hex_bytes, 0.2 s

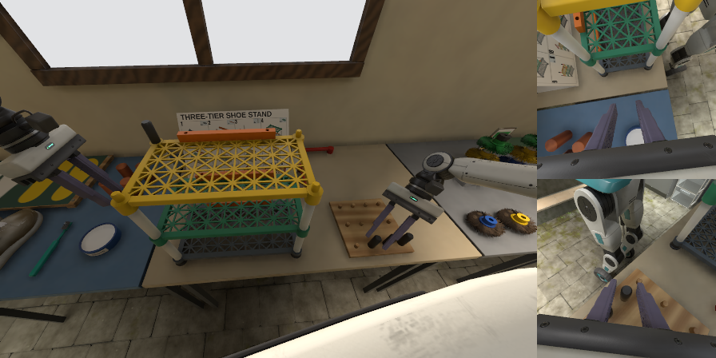R 329 517 235, -48 77 -43, -66 0 75, 40. L -411 364 286, 26 96 1, 6 0 -100, 38. Base. Head -15 47. Camera 583, 0 73 68, 100 0 0

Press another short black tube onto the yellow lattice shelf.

7797FE89A8148077E9B02800800800800800800B45800800800800800
